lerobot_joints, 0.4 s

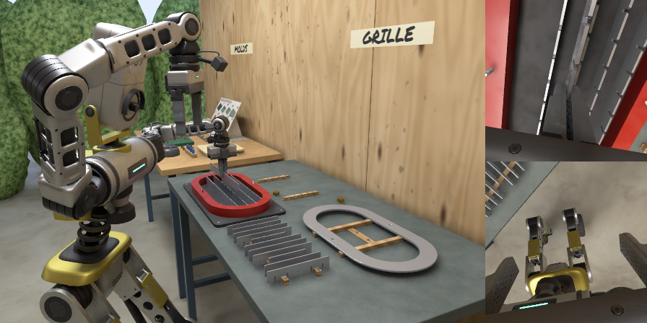R joints 160 28 -115 88 -31 107 -126, 315 -131 424, 0 0 -100, 0 -100 0, 110. L joints 98 114 -88 119 -89 99 127, 231 500 106, 0 1 -100, 84 54 1, 3. Torso joints 346. Base. Camera 589 -948 569, -18 95 -27, 98 18 -4
{"right_j1.pos": 160.3, "right_j2.pos": 27.9, "right_j3.pos": -115.3, "right_j4.pos": 87.5, "right_j5.pos": -31.0, "right_j6.pos": 106.9, "right_j7.pos": -125.6, "right_grip.pos": 100, "left_j1.pos": 97.5, "left_j2.pos": 114.5, "left_j3.pos": -87.8, "left_j4.pos": 119.0, "left_j5.pos": -88.6, "left_j6.pos": 99.2, "left_j7.pos": 127.1, "left_grip.pos": 2, "t1.pos": 346.0, "forward.pos": 0.0, "left.pos": 0.0, "turn_left.pos": 0.0}

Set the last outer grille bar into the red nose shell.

{"right_j1.pos": 160.2, "right_j2.pos": 27.9, "right_j3.pos": -115.3, "right_j4.pos": 87.5, "right_j5.pos": -31.0, "right_j6.pos": 106.9, "right_j7.pos": -125.6, "right_grip.pos": 100, "left_j1.pos": 95.4, "left_j2.pos": 122.7, "left_j3.pos": -90.8, "left_j4.pos": 131.9, "left_j5.pos": -89.6, "left_j6.pos": 94.8, "left_j7.pos": 131.7, "left_grip.pos": 0, "t1.pos": 346.0, "forward.pos": 0.0, "left.pos": 0.0, "turn_left.pos": 0.0}
